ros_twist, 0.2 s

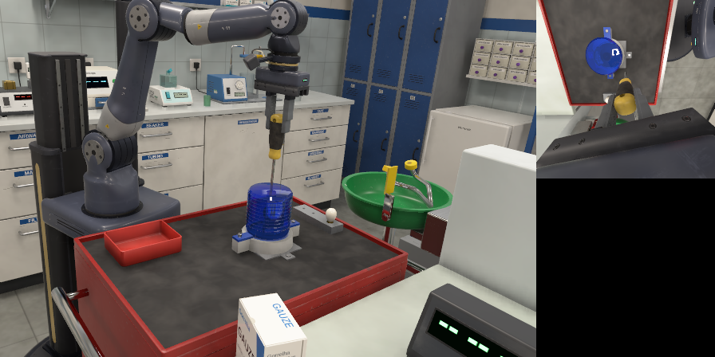R 529 99 1140, -1 0 -100, -100 -2 1, 31. Camera 1087 -727 1358, -54 78 -33, 81 59 7

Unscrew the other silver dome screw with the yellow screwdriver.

twist: {linear: {x: 0.105, y: 0.008, z: 0.001}, angular: {x: -0.05, y: 0.01, z: -1.93}}
gripper: {position: 0.022}
